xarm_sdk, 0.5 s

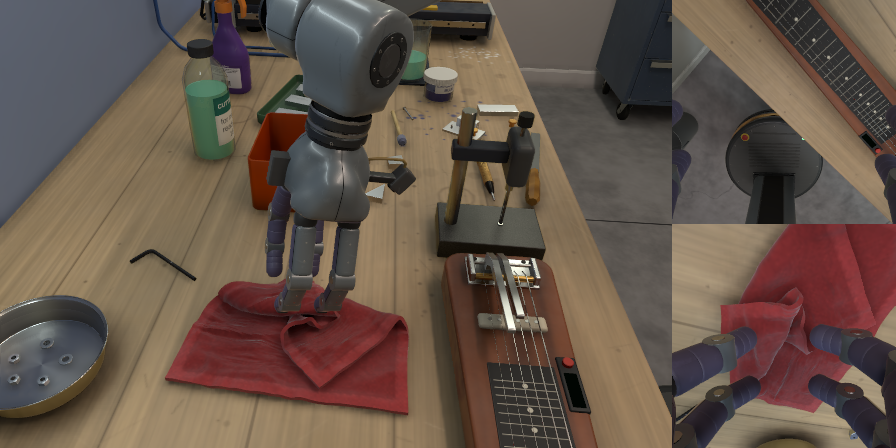R 631 -500 72, 23 -6 -97, 42 90 5, 40, tips 22 -29 176, 22 30 176, -22 29 176, -22 -29 176. L 615 -44 275, 0 0 -100, 0 -100 0, 151, tips 22 88 176, 22 -88 176, -22 -88 176, -22 88 176. Camera 885 -134 504, -50 -60 -62, -77 64 1
right.set_servo_cartesian([631.0, -499.6, 72.3, 177.2, 13.6, 154.3])
right.set_gripper_position(223)
right.move_thumb(21.8, -29.4, 175.7)
right.move_index(22.1, 29.6, 176.3)
right.move_middle(-22.1, 29.2, 176.0)
right.move_ring(-22.1, -29.4, 175.9)
left.set_servo_cartesian([615.1, -44.0, 275.0, -180.0, 0.0, 0.0])
left.set_gripper_position(850)
left.move_thumb(22.1, 87.6, 175.9)
left.move_index(22.1, -87.6, 175.9)
left.move_middle(-22.1, -87.6, 175.9)
left.move_ring(-22.1, 87.7, 175.9)

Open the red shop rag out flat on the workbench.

right.set_servo_cartesian([631.2, -497.1, 38.0, 176.7, 14.1, 153.7])
right.set_gripper_position(164)
right.move_thumb(21.8, -24.4, 175.7)
right.move_index(22.1, 22.7, 176.2)
right.move_middle(-22.1, 23.4, 175.9)
right.move_ring(-22.1, -23.7, 175.9)
left.set_servo_cartesian([615.3, -44.2, 274.9, -180.0, 0.0, 0.0])
